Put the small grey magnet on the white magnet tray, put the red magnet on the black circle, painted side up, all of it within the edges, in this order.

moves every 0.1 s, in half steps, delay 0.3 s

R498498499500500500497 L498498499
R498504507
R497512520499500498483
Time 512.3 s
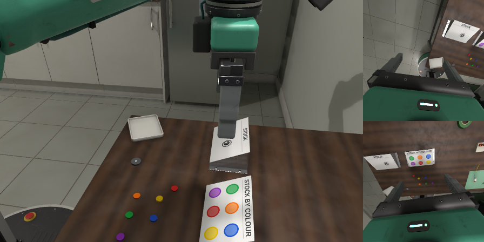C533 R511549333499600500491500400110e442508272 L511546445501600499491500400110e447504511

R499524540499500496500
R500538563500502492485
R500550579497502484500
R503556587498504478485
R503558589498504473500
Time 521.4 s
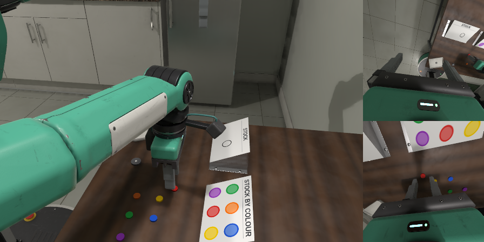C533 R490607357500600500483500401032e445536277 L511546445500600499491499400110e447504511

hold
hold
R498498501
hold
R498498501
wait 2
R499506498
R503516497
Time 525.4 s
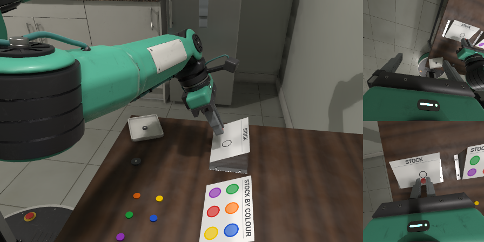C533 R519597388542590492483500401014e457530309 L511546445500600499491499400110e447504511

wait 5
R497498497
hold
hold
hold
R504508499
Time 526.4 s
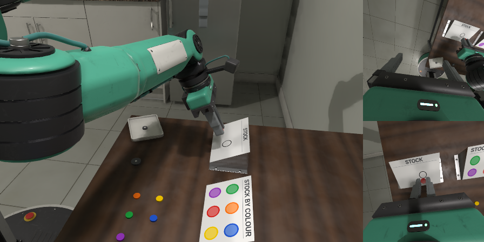C533 R519597388542590492483500401014e457531309 L511546445500600499491499400110e447504511

R510520497
R513530496
R515534495
R510526497
R506514498499500498518
R502504499
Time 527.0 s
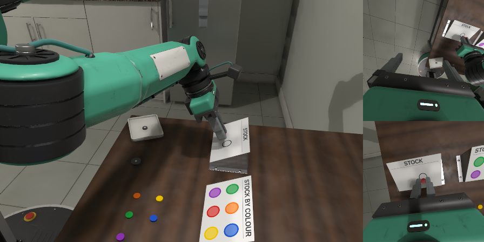C533 R521602388542590492483500401014e457533310 L511546445500600499491499400110e447504511

hold
hold
hold
hold
R493488498
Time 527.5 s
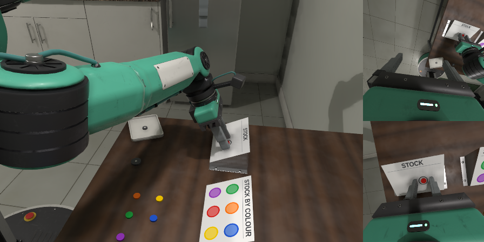C533 R523606388542590492483499401032e457535312 L511546445500600499491499400110e447504511

R487474500502500499517
R482452501
R477432500500500500520
R482424501
R488426501501500502503
R494442500
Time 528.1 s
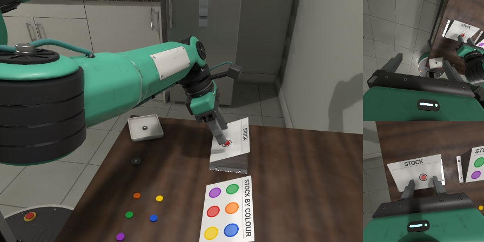C533 R521598388543590493483500401059e457532310 L511546445500600499491499400110e447504511

R498464499
R498482499
hold
hold
hold
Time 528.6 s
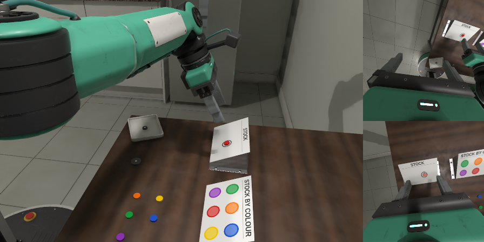C533 R519583389542590493483500401069e457523308 L511546445500600499491499400110e447504511

hold
hold
hold
hold
hold
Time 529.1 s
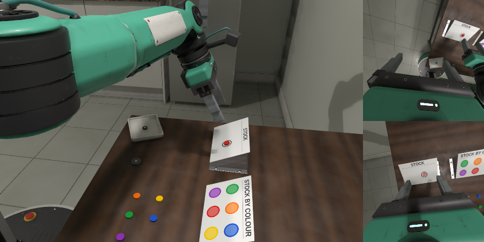C533 R519583389542590493483500401069e457523308 L511546445500600499491499400110e447504511

hold
hold
hold
hold
hold
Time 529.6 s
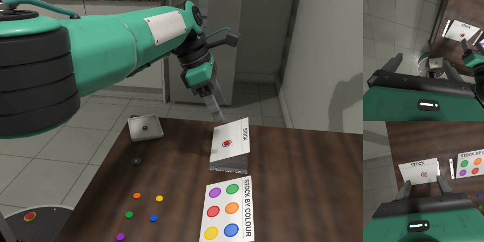C533 R519583389542590493483500401069e457523308 L511546445500600499491499400110e447504511

done
